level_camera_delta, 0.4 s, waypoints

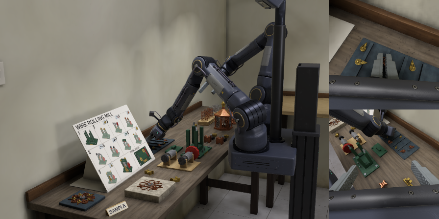R 224 393 2170, -66 61 -45, -50 9 86, 110. L -120 634 2012, -72 69 8, 11 0 99, 5. Camera 670, 0 22 98, 100 2 0

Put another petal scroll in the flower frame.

R500500500500500500500 L500494500501500500501
